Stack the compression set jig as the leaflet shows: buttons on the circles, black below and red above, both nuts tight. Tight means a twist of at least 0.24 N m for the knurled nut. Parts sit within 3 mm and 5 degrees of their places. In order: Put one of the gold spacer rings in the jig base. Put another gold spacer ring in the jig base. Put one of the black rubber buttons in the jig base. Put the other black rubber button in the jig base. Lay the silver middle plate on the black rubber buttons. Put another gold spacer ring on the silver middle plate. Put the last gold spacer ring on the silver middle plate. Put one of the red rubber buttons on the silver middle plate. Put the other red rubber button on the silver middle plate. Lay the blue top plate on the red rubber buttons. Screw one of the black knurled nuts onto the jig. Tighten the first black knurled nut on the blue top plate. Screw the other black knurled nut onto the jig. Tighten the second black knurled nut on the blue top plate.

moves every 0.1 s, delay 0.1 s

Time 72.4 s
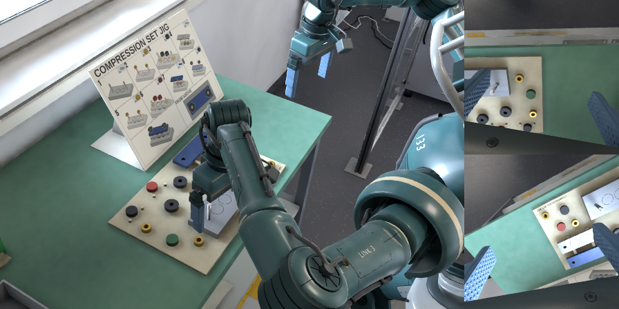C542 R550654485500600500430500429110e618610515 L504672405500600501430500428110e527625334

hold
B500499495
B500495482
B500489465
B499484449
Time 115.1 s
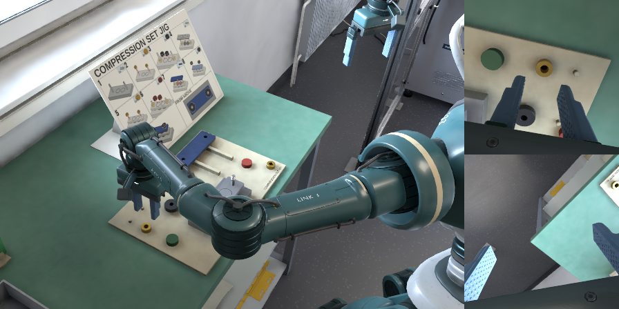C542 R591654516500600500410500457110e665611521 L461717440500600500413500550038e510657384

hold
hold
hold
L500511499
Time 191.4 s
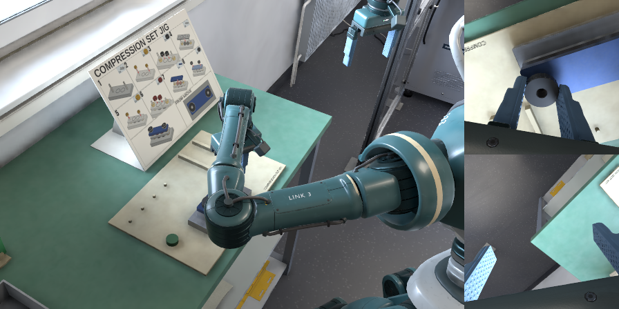C542 R591654516500600500410500457110e665611520 L512710469500600500404500472034e507665395

L500500500500558499500
L500500500500558499500
L500500500500557499500e500497500
L500500500499558499500
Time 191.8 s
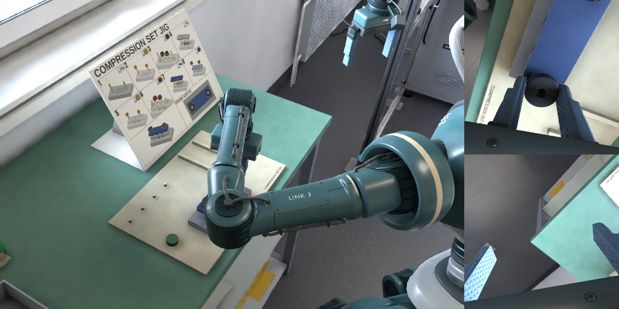C542 R591654516500600500410500457110e665611520 L512710469499600500415499552034e508664394

L500500500499558499500
L500500500499558499500
L500500500499557499500
L500500500499557499500
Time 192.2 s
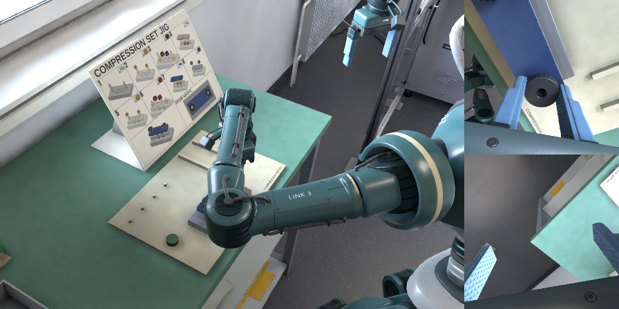C542 R591654516500600500410500457110e665611521 L512710469500600500480500598034e508664394

L500500500500558500500
L500500500500558500500
L500500500500557500500
L500500500500557499500
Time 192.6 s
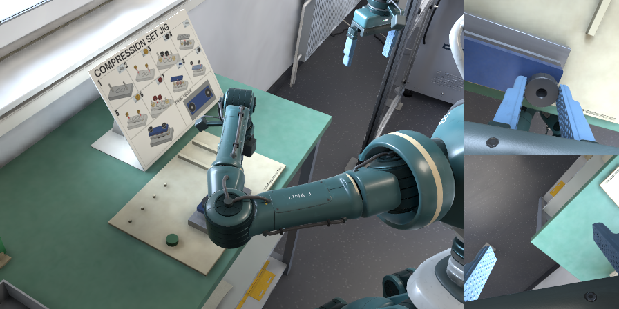C542 R591654516500600500410500457110e665611521 L512710469500600500559500581034e508664394

L500500500499558499500
L500500500500554500500
L500500500500535500500
hold
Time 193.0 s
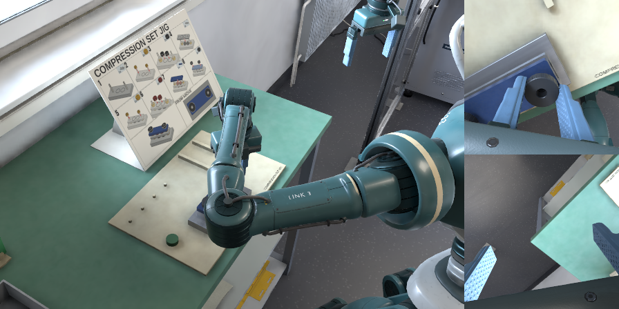C542 R591654516500600500410500457110e665611521 L512710469500600500599500516034e507664395

hold
hold
L500500500500500500512
L500500500500496500500e500497499
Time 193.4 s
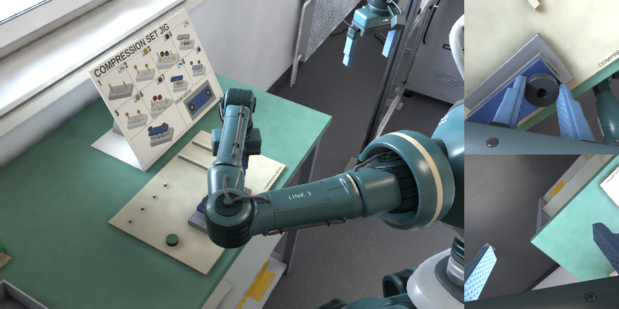C542 R591654516500600500410500457110e665611521 L512710469499600500599501512036e507664395

L500500500500477500500e500497499
L500500500500456500500
L500501500500446500500
L500500500500443500500
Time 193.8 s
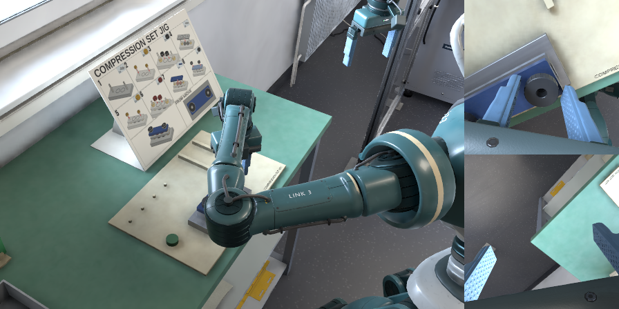C542 R591654516500600500410500457110e665610521 L512710469500600500586500550046e508664395

L500500500500442501500
L500500500500443501500
L500500500500443500500
L500500500500443500500
